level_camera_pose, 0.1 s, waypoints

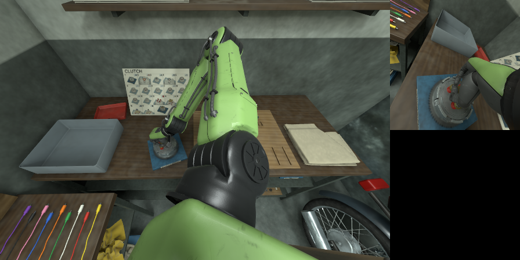R -175 575 348, 0 100 -1, -95 0 32, 0, tips 18 35 107, 19 56 109, 7 44 71, -10 41 64. Base. Head -66 52. Camera 670, 0 79 61, 100 0 0
R456644337500600499405500532000t500500500i500500500m500500500r500500500 B500500500 E500500

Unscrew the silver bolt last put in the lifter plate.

R456644337500600499406501534000t500506498i501495498m500500499 E502500
